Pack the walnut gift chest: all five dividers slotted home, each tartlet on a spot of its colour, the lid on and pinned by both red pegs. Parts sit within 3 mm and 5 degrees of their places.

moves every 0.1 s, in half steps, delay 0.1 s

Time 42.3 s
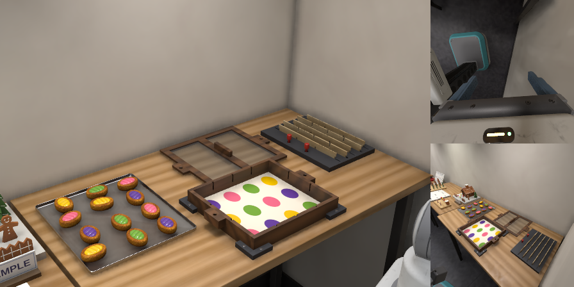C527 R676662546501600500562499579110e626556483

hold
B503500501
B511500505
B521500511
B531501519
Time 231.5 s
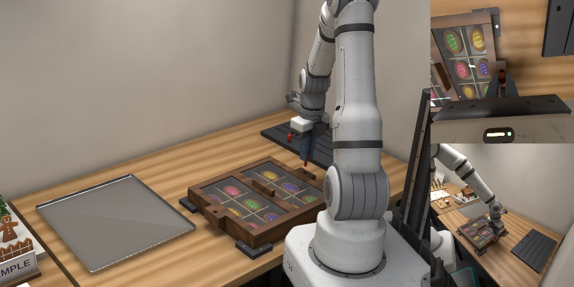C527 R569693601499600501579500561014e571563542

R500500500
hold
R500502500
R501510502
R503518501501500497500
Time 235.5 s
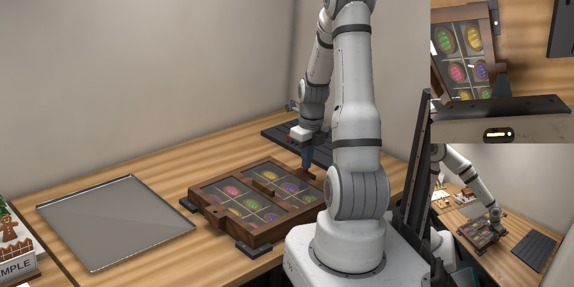C527 R569700601500600501579499561000e571566547

hold
R498500501
R498480507
R498464530
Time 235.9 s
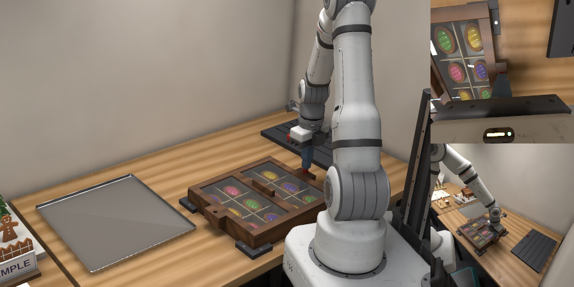C527 R569700601500600501579499561000e571566546

R497462558500500500528
R494478587
R494492604
R495500606
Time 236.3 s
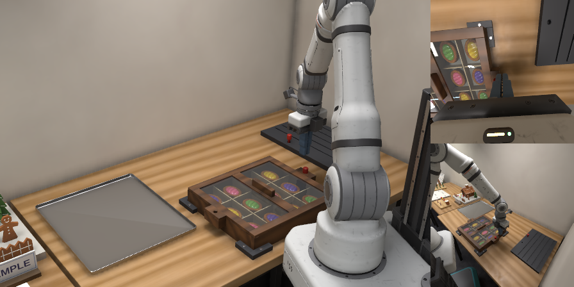C527 R568693613500600501579499561006e571567549

R495504608
R495510608
R495514606
R495516606
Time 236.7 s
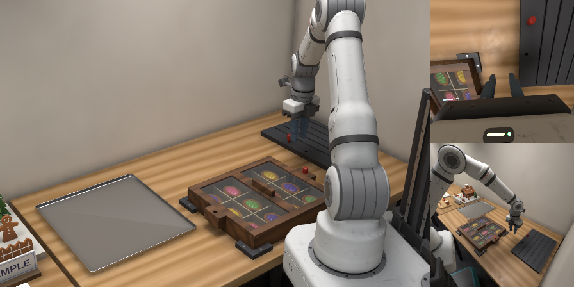C527 R568694637500600500579500561028e570578563

R494518604
R494522593
R495524578
R498520554
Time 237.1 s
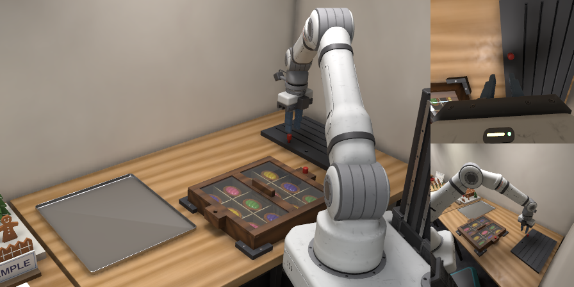C527 R567698659500600500579500561028e570594577

R499514532
R499506515
hold
hold
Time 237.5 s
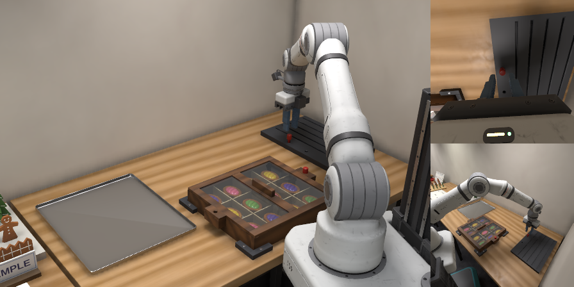C527 R566702667500600500579500561028e569603583

hold
R500514500
R499530503
R499534503
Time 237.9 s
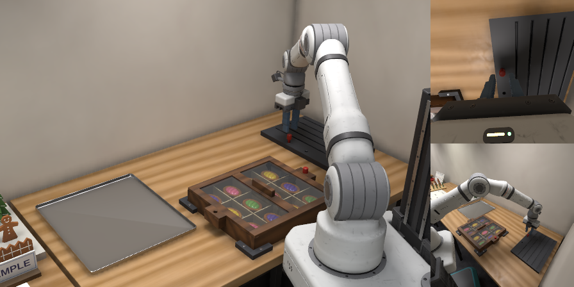C527 R566704667500600501579499561028e569603583

R500528500
R499524498
R500518500
hold
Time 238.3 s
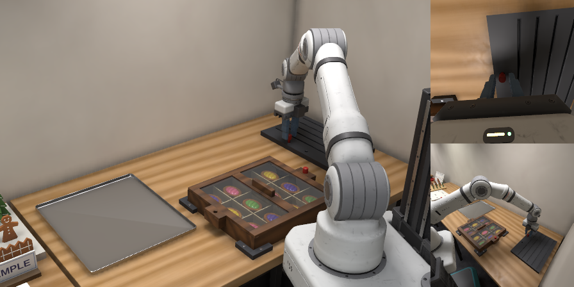C527 R566710667500600501579499561028e569607585

R500502500
R500500500501500502472
hold
hold
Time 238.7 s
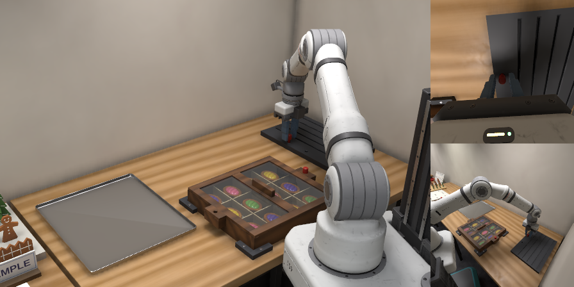C527 R566711668499600501579500561028e569607585

hold
hold
hold
R500498500
R500490500
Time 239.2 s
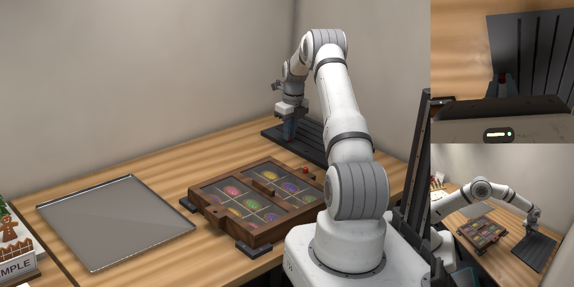C527 R566711668499600501579500561014e569607585

R500480500
R500468500
R500460500
R499454498
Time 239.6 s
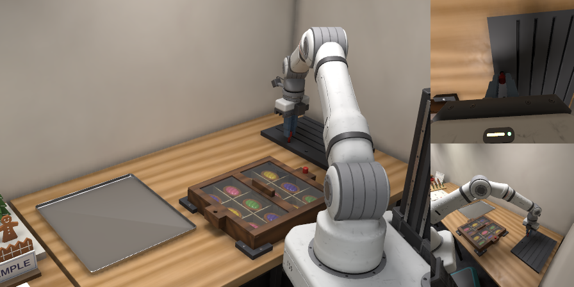C527 R566707668499600501579500561014e570605584

R498452494
R486454473
R473460448
R462468427
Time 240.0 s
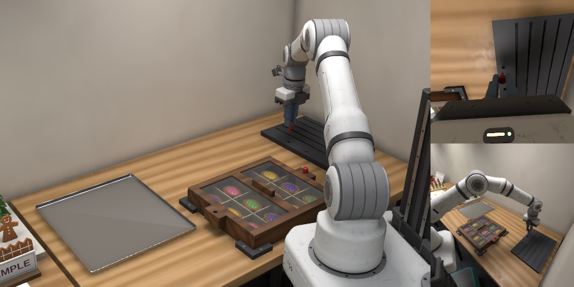C527 R565697665499600501579500561014e569598580

R456478416
R452486411
R451490409
R451492409
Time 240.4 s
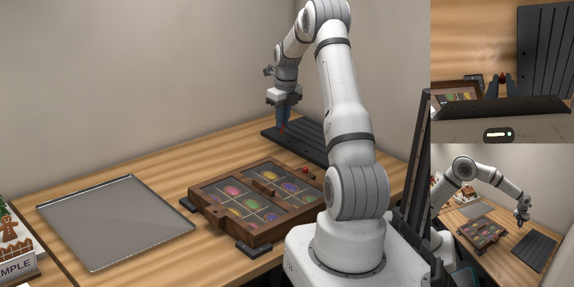C527 R556691648499600502579499561014e565584568

R453494408
R453494408
R451496409
R451498409
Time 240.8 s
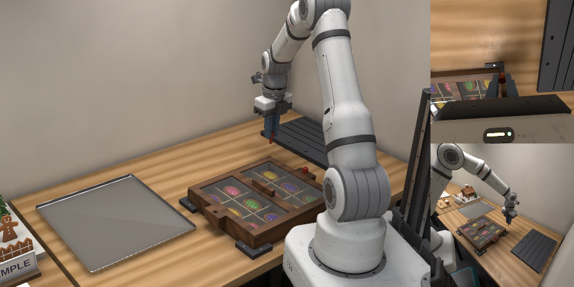C527 R545690628499600502579500561014e560573556

R453498408
R453498408
R451500409
R451502409
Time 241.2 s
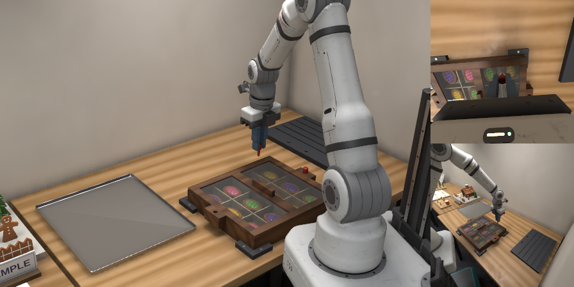C527 R534689608499600502579500561014e557566544

R451502409497500499500
R453502408
R454502410500500500500
R453504408
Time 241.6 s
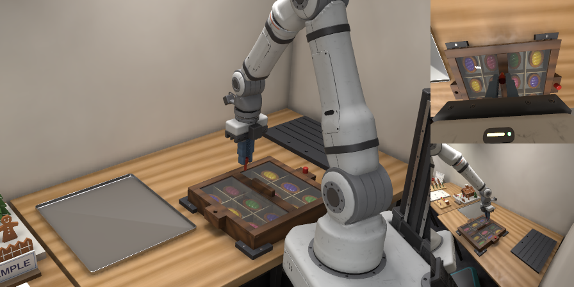C527 R523690588500600501579499561014e553561533

R451506409
R451508409
R452508411
R456510418
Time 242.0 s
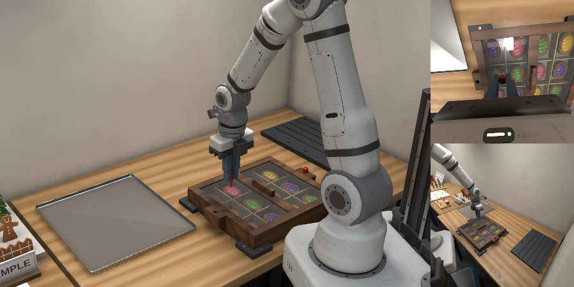C527 R513691568500600502579499561014e550559524

R462512428
R474512450
R484508472
R493504487
